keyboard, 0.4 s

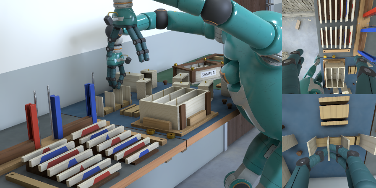R -125 496 1934, 0 100 0, -59 0 -80, 0, tips 0 -10 145, 12 7 146, -12 7 146. L -59 270 1434, 1 100 0, -75 1 66, 126, tips 0 75 145, 12 -74 147, -12 -74 147. Base. Camera 598, -1 27 96, 100 5 0

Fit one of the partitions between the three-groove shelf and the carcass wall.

R> d23 r52 s27
